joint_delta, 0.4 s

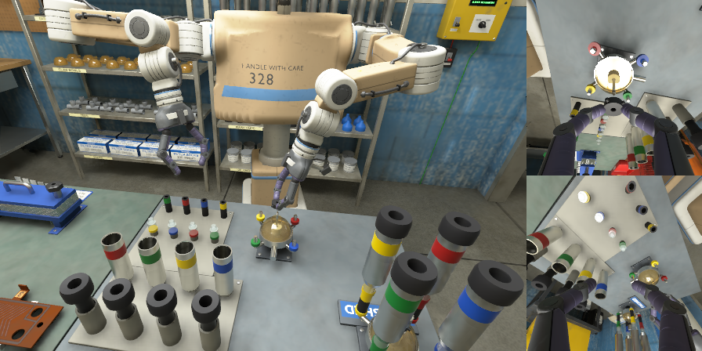R joints 110 56 -99 138 -72 -1 43, 343 -251 1002, 26 22 -94, -64 77 0, 52, tips 0 -34 146, 0 34 146. L joints 90 4 -99 89 -61 -1 1, 372 -26 911, 3 -34 -94, 99 10 -1, 22, tips 0 18 145, 0 -20 146. Torso joints 527. Base. Camera 950 -104 1357, -84 5 -54, 4 100 3

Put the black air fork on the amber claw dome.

R500501500500500500499501i500500500 L486502492498513486491485t500480491i500531486 B500500500
